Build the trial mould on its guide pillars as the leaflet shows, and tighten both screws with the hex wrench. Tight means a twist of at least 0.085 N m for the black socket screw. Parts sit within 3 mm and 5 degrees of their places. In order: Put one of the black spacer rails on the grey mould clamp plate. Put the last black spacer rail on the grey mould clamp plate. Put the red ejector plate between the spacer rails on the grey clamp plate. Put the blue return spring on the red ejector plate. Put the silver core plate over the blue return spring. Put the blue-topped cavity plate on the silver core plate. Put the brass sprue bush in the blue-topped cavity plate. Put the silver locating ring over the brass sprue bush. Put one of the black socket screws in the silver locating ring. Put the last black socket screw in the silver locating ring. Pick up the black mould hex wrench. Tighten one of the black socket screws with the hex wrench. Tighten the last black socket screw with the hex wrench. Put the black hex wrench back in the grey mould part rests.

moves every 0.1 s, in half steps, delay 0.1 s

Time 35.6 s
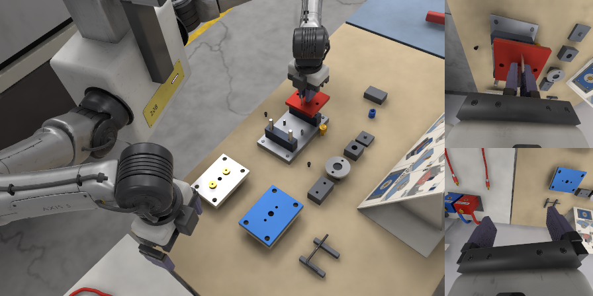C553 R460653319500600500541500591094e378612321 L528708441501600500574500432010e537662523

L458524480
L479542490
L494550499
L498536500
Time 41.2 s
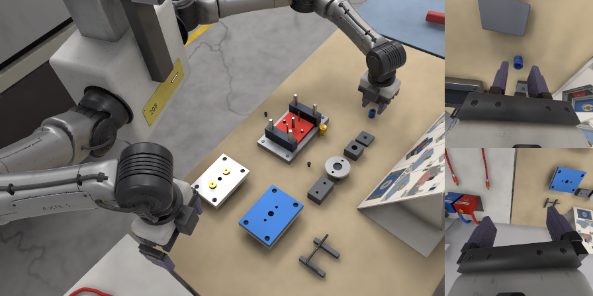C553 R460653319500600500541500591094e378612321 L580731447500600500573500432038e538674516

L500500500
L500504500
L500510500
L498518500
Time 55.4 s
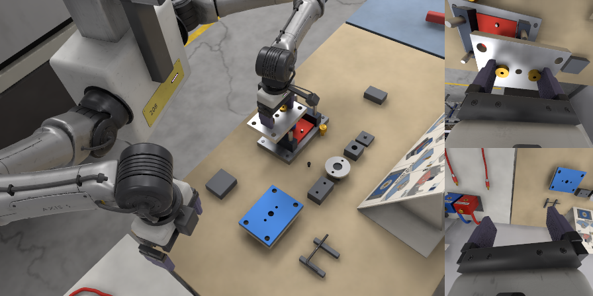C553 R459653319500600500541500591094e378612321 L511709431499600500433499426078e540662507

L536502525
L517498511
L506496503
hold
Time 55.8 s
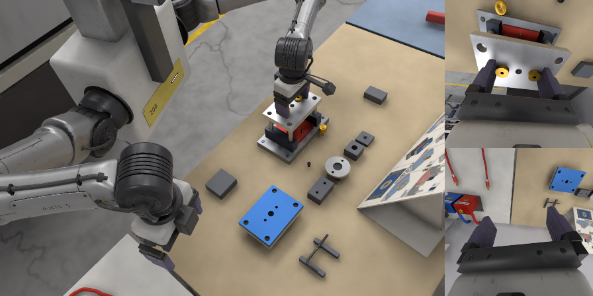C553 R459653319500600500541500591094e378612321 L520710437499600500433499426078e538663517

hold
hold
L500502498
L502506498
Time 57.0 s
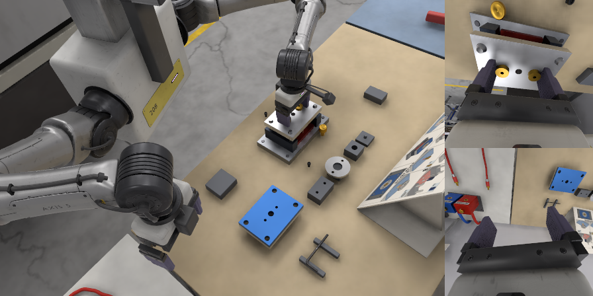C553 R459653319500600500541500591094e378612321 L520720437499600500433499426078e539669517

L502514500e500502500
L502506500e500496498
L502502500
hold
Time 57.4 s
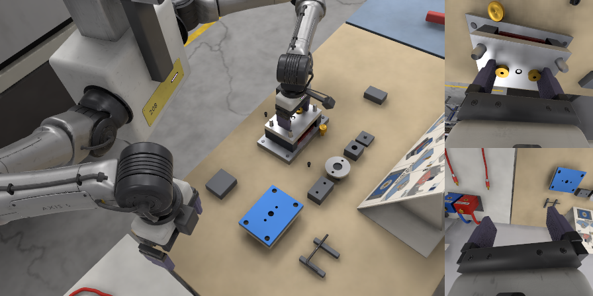C553 R460653319500600500541500591094e378612321 L520723437499600500433499426078e539670517

hold
hold
L500496500
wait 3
L502500500500500500514
L502500500500500500510
hold
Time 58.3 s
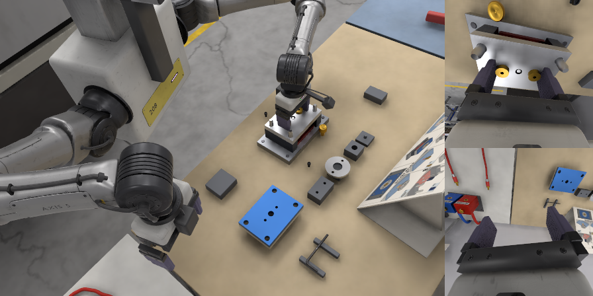C553 R460653319500600500541500591094e378612321 L520723437499600500433499426082e539670517

L500500500
R504502502504500500460 L498498500
R515504507510496497460 L500490500
R532510515521492492460 L500474498500502500460
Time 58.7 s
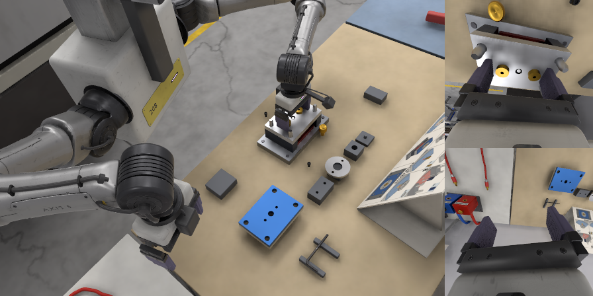C553 R460653320500600502540498591094e378612321 L520723437499600500433499426088e539670517

R554526525539490486500 L500448496500500500460
R567542530549486482460 L496430482498498500463
R563554528547486482464 L494426458494494503500
R548554522537490485500 L490438429490490505500
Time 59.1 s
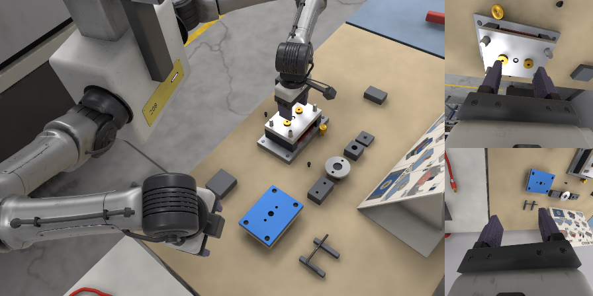C553 R473661326510594534529465589057e387619314 L519709433499600498434498425049e539663513

R529542511521496490500 L483460403486488505500e505482421
R512526505510498495500 L480478385484486505500e502492407
L479492377484484505500e497504404
L479500377485482507500e491512400
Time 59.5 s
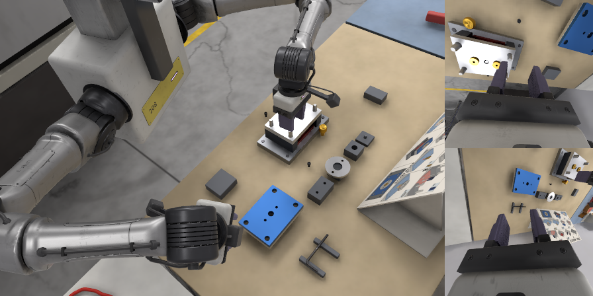C553 R477668327513589544525454585040e390623311 L516703410496599487442487419041e539662494

L479500377483482508500e485508403
L481500377483484508500
L481500379485484507500
L479500377485484507500
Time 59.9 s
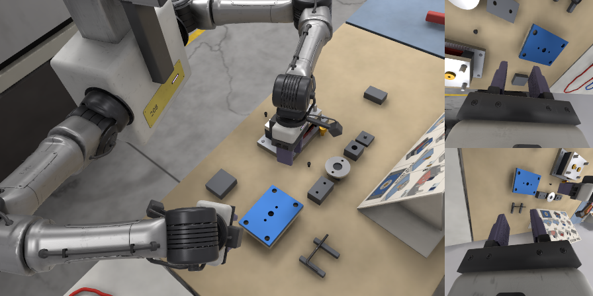C553 R477667327513589544525455585040e390624312 L512703384492597476454475415041e536664474

L479502375483484510500
L481500377483484510500
L481500379485484509500e454508414
L482502387485486509500
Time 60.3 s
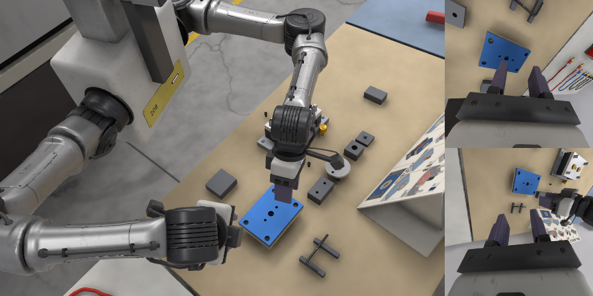C553 R477667327513589544525455585040e390624312 L508703360489593465465464414041e529667458

L486500407487488507500
L490502435490490505500
L497502464494494503500
L501502486
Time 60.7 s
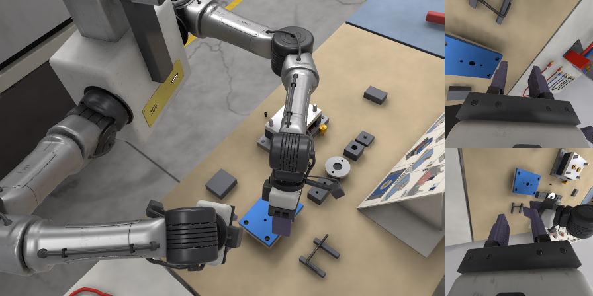C553 R477667327513589544525455585040e390624312 L504702342487589457474455414041e519669443

hold
hold
hold
B501504497
B504512492
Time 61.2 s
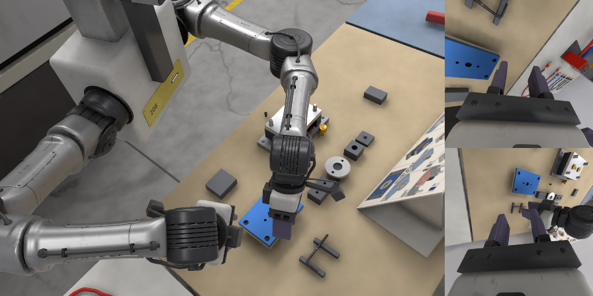C553 R477667327513589544525455585040e390624312 L505702342487589457474455415041e519669442

B507521485
B510531478
B513541471
B514549466
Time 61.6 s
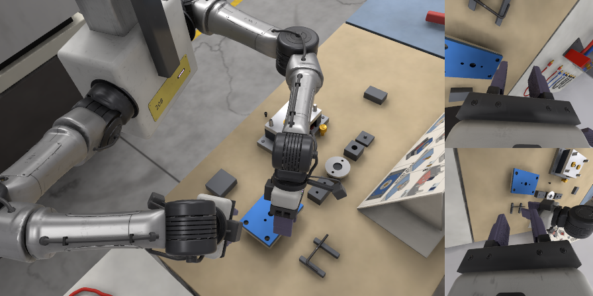C553 R478667331515589543529455584040e390624319 L506702344485589457470455416041e524669444

L502500502 B514555462
B514560459
B513564456
B512567455
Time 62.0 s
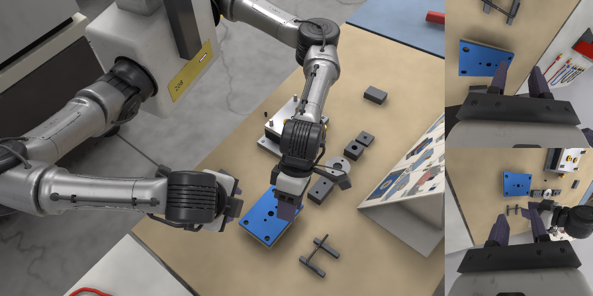C553 R480667345520589541539454580040e391624348 L509703354480589460460455420041e542669452

B510568454
B506566455
B504563457
B502558461
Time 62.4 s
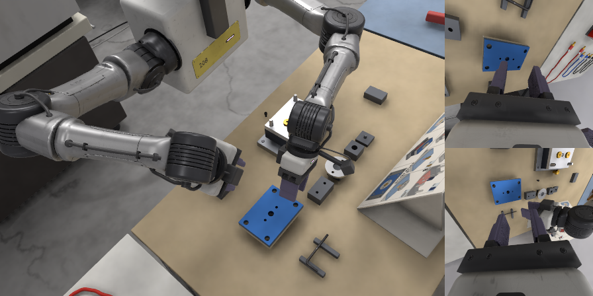C553 R481667362526589538550454574040e393624377 L512703367475589463449455426041e557669460

B500552465
B499544470
B498535476
B498525482
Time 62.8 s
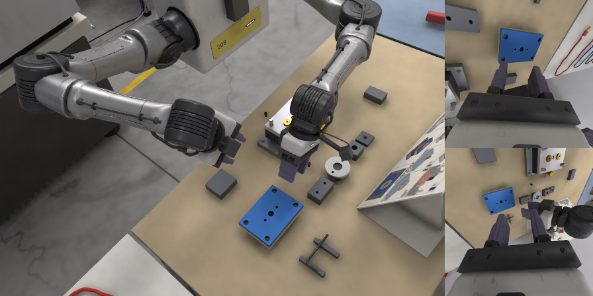C553 R482668376529589535557454568040e395624398 L513703379471589466442455432041e566669466

B499516489
hold
hold
hold
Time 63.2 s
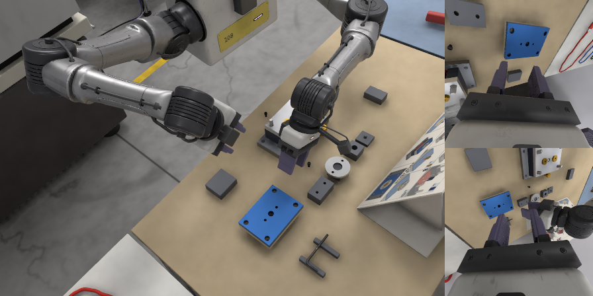C553 R482667380530589534559454567040e395624403 L513703382470589466440455433041e568669467

hold
hold
hold
hold
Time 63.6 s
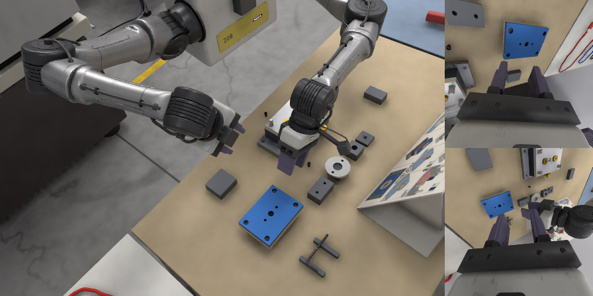C553 R481667380530589534559455567040e395624402 L512703381470589466440455433041e567669467

hold
R500506500 L500506500
R500520500e500518500 L500520500e500518500
R500536500e500536500 L500536500e500536500
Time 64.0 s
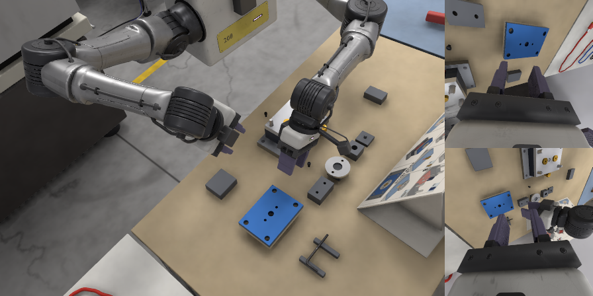C553 R481668380530589534559455567040e395624402 L512703381470589466441455433041e568669467

R500548500e500546500 L500548502e500548500
R500550500e500546498 L500550500e500548500
R500546500e500544498 L500546500e500544500
R500536500e500540500 L500536500e500538500
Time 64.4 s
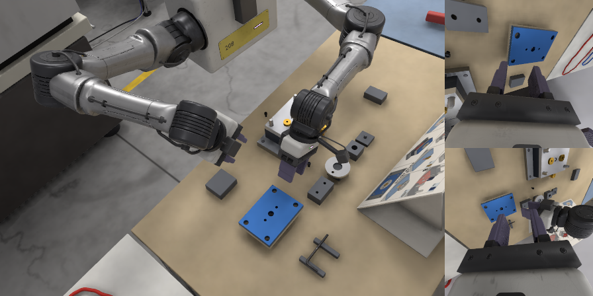C553 R481679380530589534559455567040e395635402 L512714381470589466441455433041e568681467

R500524500e500532504 L500522500e500528500
R500508500
hold
L500500498
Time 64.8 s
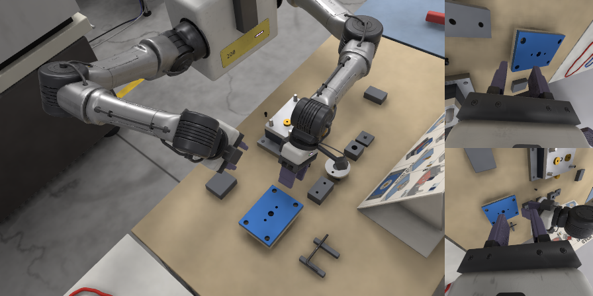C553 R481683380530589534559455567040e395639402 L512718381470589466441455433041e568684467

hold
hold
R503512488 L498500500
R507526467 L496498496
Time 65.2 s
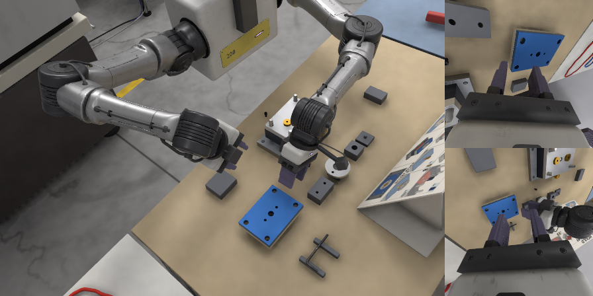C553 R481683380530589534559455567040e396639402 L512718381470589466441455433041e567684467

R514546438500502500500 L493496491
R518566414 L491498489500502500500
R520582406500502500500 L491502489
R518590412 L491504491
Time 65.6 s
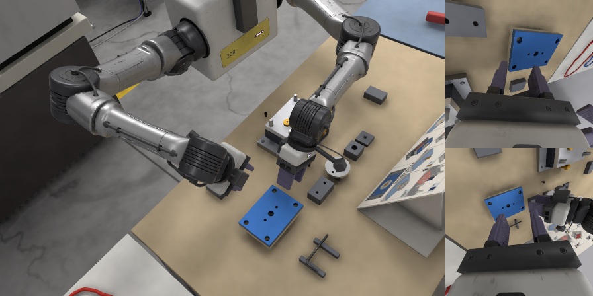C553 R484692368530589534559454566040e403641397 L511717380470589466440455434041e565684466

R514592438498502500500 L493504495
R507588465498502500500 L498504498
R503572486
R502550496
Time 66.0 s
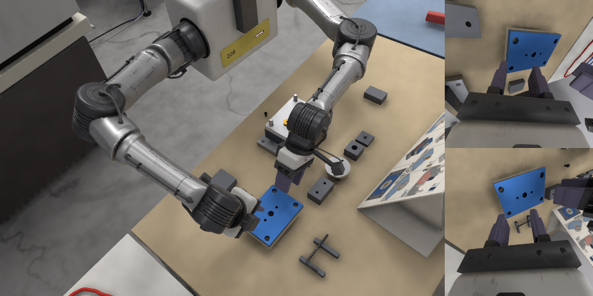C553 R487713354530589534560454566040e414650389 L510718378470589467440455434041e563684465

R500526498 L500500500500502500500
R500512498
R500502500
hold
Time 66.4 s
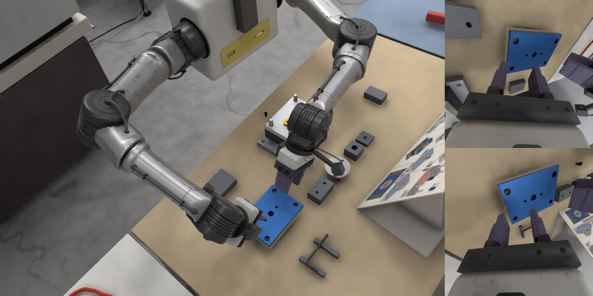C553 R487718353530589534560455566040e414652388 L510718378470589467439455434041e563684465

hold
hold
R500506500 L498506498
R500514500 L498514496
R502526502 L495526494
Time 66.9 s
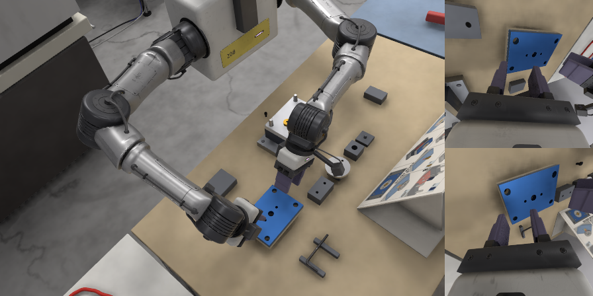C553 R487719353531589533560455566040e414652388 L510719378470589467439455434041e563685465

R502532504 L495534492
R502538504 L495540492
R502540504 L495540494
R502536504 L496534496
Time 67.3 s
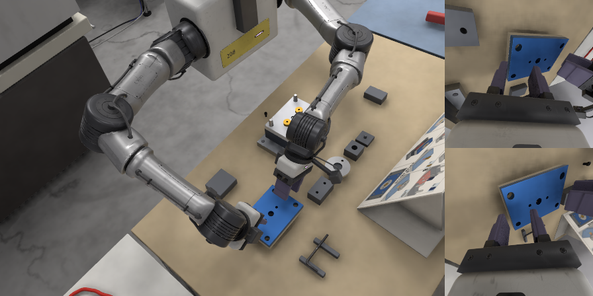C553 R488725354531589533560455566040e415654387 L509725377470589467439455434041e561689464

R504524504 L496524496
R507514505 L495512494
R509504509 L493506491
R511500511 L489502489
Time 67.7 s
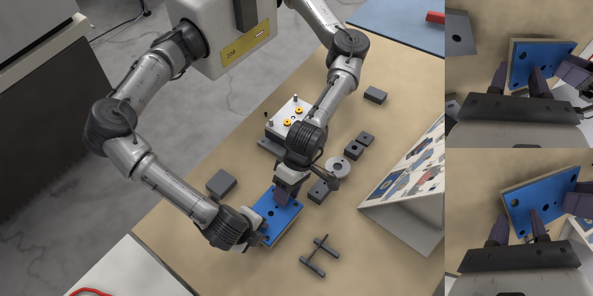C553 R489731355530589534560455566040e416656386 L508731376470589467439455434041e559692463

R511500513 L487500487
R513500515 L485500487498500502500
R516500517502500498500 L483500486
L481500486
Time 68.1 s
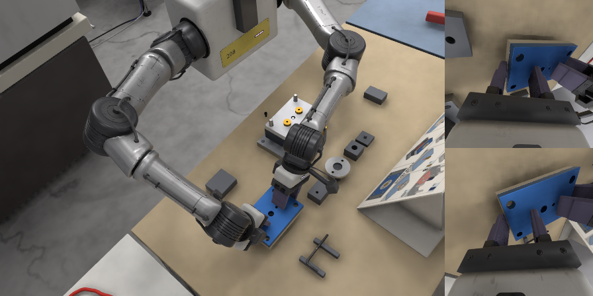C553 R489731356529590532561457566042e417655387 L507731374471590468439457433043e556692462

R516500517
L481498486
hold
hold
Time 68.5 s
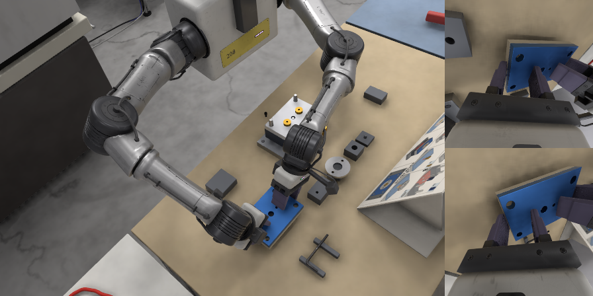C553 R489731356529591531562458566042e417655387 L507731374472591470438458433043e555691462

R516488521 L481488490
R518474526 L483474493
R524450540 L489446509e525474506
R529428556 L494424525e543460512
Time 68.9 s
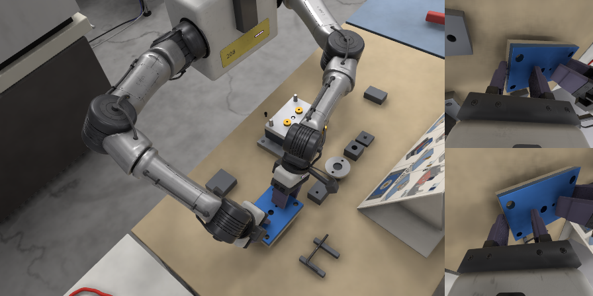C553 R490728357529591530562458566043e416652388 L507729375472591470438458433043e558689463

R535418575e486454521 L502414544e560456523
R538420591 L503416560
R541436599 L506432568
R541458599 L506456568
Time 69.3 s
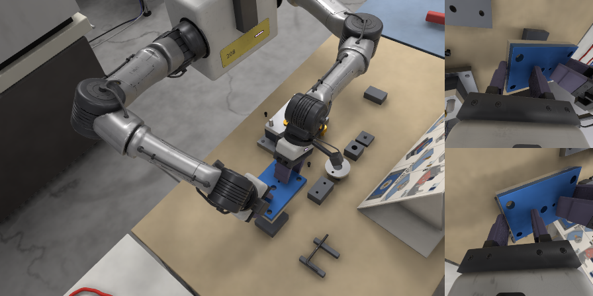C553 R493714368529591530562458566043e413644392 L511714386472591469438458433043e569681468

R539478599 L506478568
R539492599 L506490568
R539498599 L506496568
R539498599e516490501 L506496568e550502544
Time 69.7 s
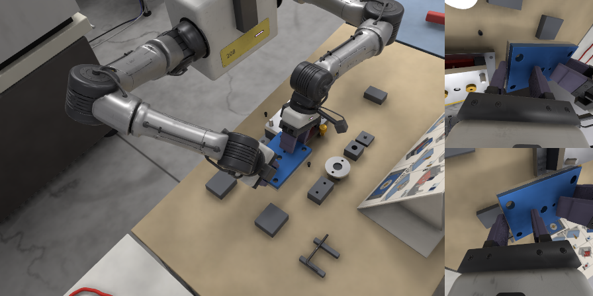C553 R499709387529591530562458566043e413636396 L517709406472591469438458433043e587680479

R539498599e516498497 L506496568
R539498599507498493500e522496496 L506496566
R539498597e526500494 L506496566
R539498599e532500493 L508498568
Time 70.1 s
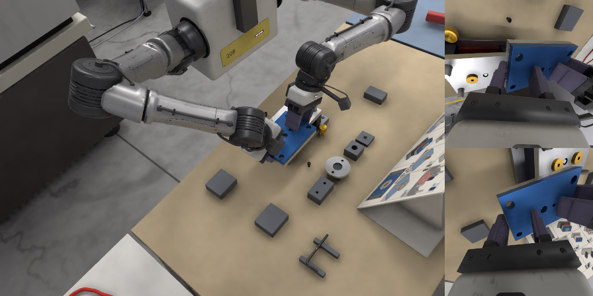C553 R504709403528591531562458567043e416635396 L521709421472591469439459433043e595679487

R539500599e535504491 L508498568
R539498595507498493500e541500492 L508498564
R536498583e541500492 L505498552493500507500
R530498570e535506491 L499498538
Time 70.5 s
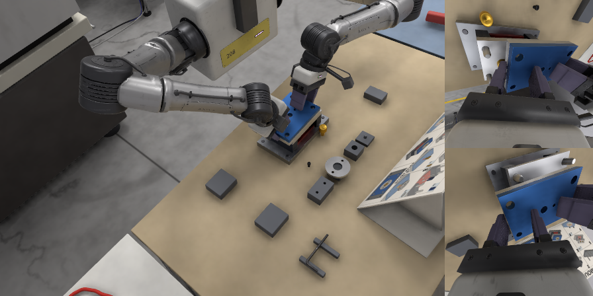C553 R509710420528591531562458567043e422633396 L526710438472591469439459433043e605679499

R525498550e525508492 L494496519
R519498532e517508492 L488496501
R516496521
R516496517507500493500
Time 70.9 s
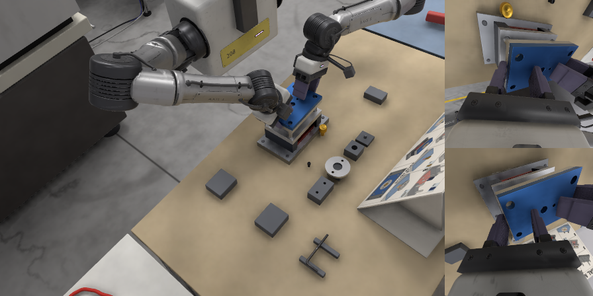C553 R511710428528591531561459567043e427632395 L528710447472591470439459432043e608679505

hold
hold
R517500514 L486498483491502507500
R517502514 L486500481
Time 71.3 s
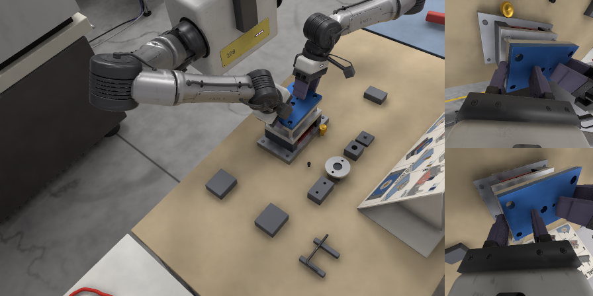C553 R511710428527591531561459567043e427632395 L528710447472591470439459432043e608679505

R517506514 L486504481
R515508515 L486506481491502507500
R515510515 L486508483
R515512515 L484510483
